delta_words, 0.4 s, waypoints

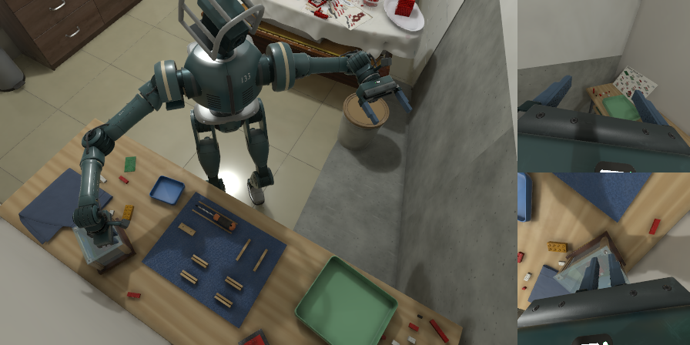R -502 1123 354, 0 100 0, 27 0 -96, 18. L 414 785 639, 38 13 -91, -92 -1 -39, 110. Base. Camera 1308, 1 88 48, 100 -1 0

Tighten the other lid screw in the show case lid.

R left 1 down 7 near 2 ccw 11 L right 0 B500500500
